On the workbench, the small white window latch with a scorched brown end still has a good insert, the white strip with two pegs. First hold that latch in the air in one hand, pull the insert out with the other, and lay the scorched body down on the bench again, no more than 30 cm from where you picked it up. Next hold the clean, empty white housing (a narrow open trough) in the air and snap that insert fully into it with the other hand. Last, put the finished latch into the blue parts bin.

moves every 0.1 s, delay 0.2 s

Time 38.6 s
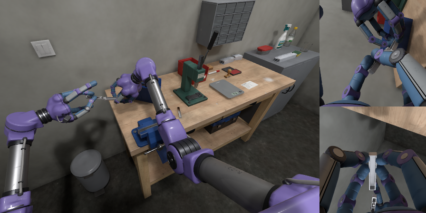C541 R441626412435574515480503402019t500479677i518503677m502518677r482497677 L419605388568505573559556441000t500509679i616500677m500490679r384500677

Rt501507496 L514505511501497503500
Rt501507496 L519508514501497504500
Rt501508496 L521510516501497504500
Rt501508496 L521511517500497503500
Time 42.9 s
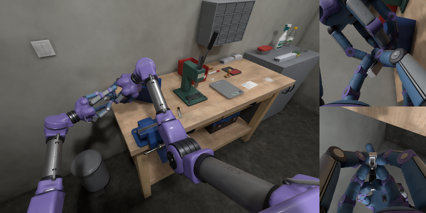C541 R441626412435574515480503402019t500480677i518503677m502518677r482497677 L434619404569498573559560446002t500510680i616500677m500489680r384500677

Rt501508496 Lt500516499i517500490m500486500r482500489
Rt501508496 Lt500514501i515500490r485500490
Rt501507496 Lt500512503i513500490r487500490
Rt501507496r509510495 Lt500512504i512500491r489500491
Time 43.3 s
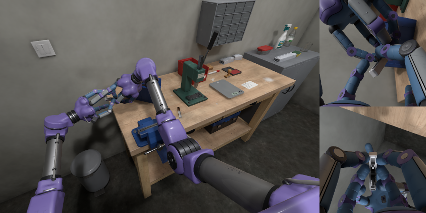C541 R442626412435575515481503402019t500480677i518503677m503519677r482498677 L434619404569498573559560446027t500522676i630500670m500475678r370500670

Rt501507496 L500501498i508500493r492500493
Rt501507496 L497499496t500511505i505500496
Rt501507496 L492497492501502502500t500511505
Rt501507496 L486494488504503506500
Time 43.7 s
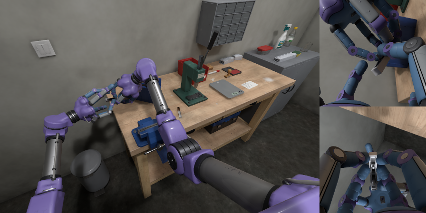C541 R442626412435575515481504402020t500480677i518503677m503519677r482498677 L434618404568498573559560446034t500526676i644500660m500472679r357500659

Rt501507496 L482492487509505516500
Rt501507496 L481491488517509529500t500497500
Rt501507496 L484491492523512538500t500493498
Rt501507496 L488494495525513542500t500492498
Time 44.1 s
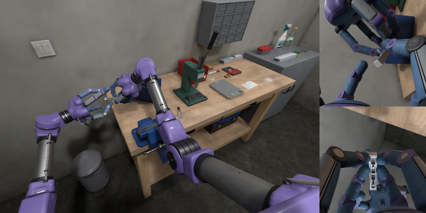C541 R441626412435574515481503402020t500480677i518503677m502519677r482498677 L429616400571501570550569448045t500536681i646500657m500472679r355500658

Rt501507496 L494496498526514544500
Rt502507496 L498499502527514546500
Rt502507496 L503501505525514544500
Rt502507496 L509503507521511537500
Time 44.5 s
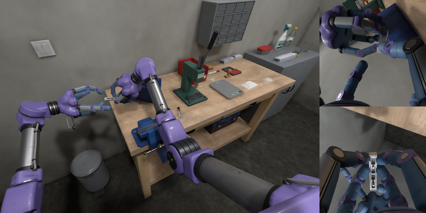C541 R441626412435574515480503402020t500480677i518503677m502519677r482498677 L424614397576523561491596475037t500529679i646500658m500472679r355500658

Rt502507497 L512505509515508527500
Rt502507497 L514508511509505517500
Rt502507496 L513508512505503509500
Rt502507496 L512508511
